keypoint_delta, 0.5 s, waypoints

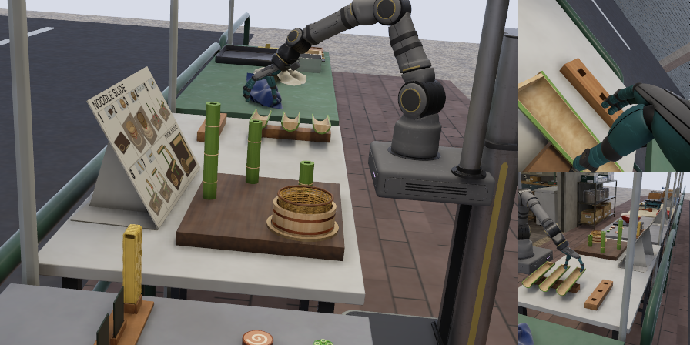R 36 462 2085, 0 100 2, -100 0 2, 73, tips 13 -4 105, 18 82 105, 3 82 105. Base. Camera 582, 2 32 95, 100 -6 0

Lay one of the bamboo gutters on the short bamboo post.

R505552509504500492495500503t501501500i500500500m500500500
